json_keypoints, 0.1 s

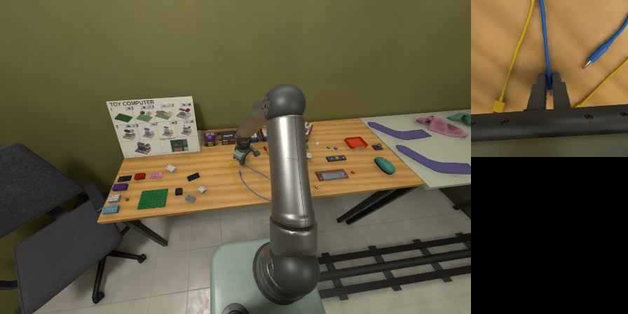R 559 44 14, 0 0 -100, -73 68 0, 8. Base. Head -6 50. Camera 9 142 729, 64 -7 -77, -11 -99 0
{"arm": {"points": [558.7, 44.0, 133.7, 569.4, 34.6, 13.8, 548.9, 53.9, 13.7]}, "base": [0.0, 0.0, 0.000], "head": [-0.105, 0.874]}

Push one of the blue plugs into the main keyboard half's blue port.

{"arm": {"points": [557.6, 43.1, 142.7, 565.4, 36.4, 22.7, 550.8, 50.3, 22.7]}, "base": [0.0, 0.1, 0.000]}
